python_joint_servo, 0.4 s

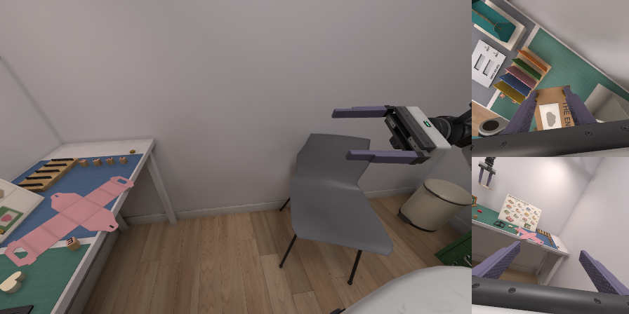R joints -23 55 63 97 -41 88 -75, 355 -431 1083, 56 82 -8, 80 -51 32, 128. L joints 36 123 -34 74 -65 103 82, 206 678 1057, 0 -1 -100, 91 42 0, 58. Torso joints 278. Base. Head -26 36. Camera 149 -38 1263, 73 -35 -58, -43 -90 0
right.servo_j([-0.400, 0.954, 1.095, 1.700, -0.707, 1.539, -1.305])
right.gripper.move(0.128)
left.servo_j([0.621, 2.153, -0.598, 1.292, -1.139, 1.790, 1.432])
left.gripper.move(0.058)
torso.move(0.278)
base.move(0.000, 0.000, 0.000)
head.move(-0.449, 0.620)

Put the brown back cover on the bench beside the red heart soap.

left.servo_j([0.620, 2.154, -0.599, 1.291, -1.138, 1.789, 1.440])
left.gripper.move(0.052)
base.move(0.041, 0.005, 0.240)
